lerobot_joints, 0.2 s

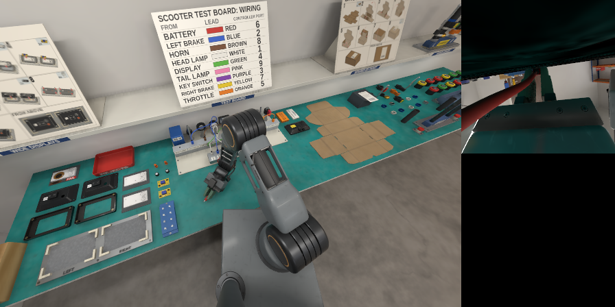R joints -28 56 112 59 61 13, 277 275 822, -65 50 -57, -61 -79 0, 13. Torso joints 543. Base. Head 0 55. Camera 11 165 1560, 57 0 -82, 0 -100 0
{"j1.pos": -28.1, "j2.pos": 56.3, "j3.pos": 111.6, "j4.pos": 58.8, "j5.pos": 61.2, "j6.pos": 12.6, "grip.pos": 13, "t1.pos": 542.6, "forward.pos": 0.0, "left.pos": 0.0, "turn_left.pos": 0.0, "pan.pos": 0.0, "tilt.pos": 55.0}

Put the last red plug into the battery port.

{"j1.pos": -28.2, "j2.pos": 56.6, "j3.pos": 111.5, "j4.pos": 59.3, "j5.pos": 60.9, "j6.pos": 12.2, "grip.pos": 0, "t1.pos": 542.3, "forward.pos": 0.0, "left.pos": 0.0, "turn_left.pos": 0.0, "pan.pos": -0.1, "tilt.pos": 54.9}
